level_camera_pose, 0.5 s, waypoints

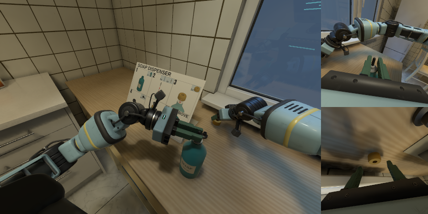R 317 422 468, -3 78 62, -100 -1 -3, 70. L 108 269 230, 94 12 -31, -31 0 -95, 17. Base. Camera 472, 0 60 80, 100 0 0
R579606367497578562400499497070 L527567307594512469469500405017 B500500500

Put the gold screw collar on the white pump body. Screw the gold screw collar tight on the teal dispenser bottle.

R579606367497578562400498497070 L523568309594513469469499405072
